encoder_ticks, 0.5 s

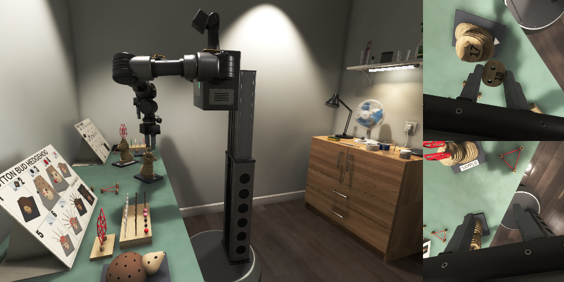R joints 111 41 -116 125 -71 6 41, 439 -281 321, 0 0 -100, -77 -64 0, 59. L joints 89 0 -112 110 -70 -8 -118, 384 20 194, 0 0 -100, -68 73 0, 33. Torso joints 875. Base. Camera 297 1176 480, -20 -96 -22, -98 20 2
3314,2518,724,3467,1237,2119,2514,59,3062,2045,775,3303,1256,1952,709,33,875,0,0,2048

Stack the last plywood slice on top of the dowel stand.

3314,2520,724,3467,1238,2119,2512,59,3065,2025,779,3278,1257,1963,678,23,875,0,0,2048
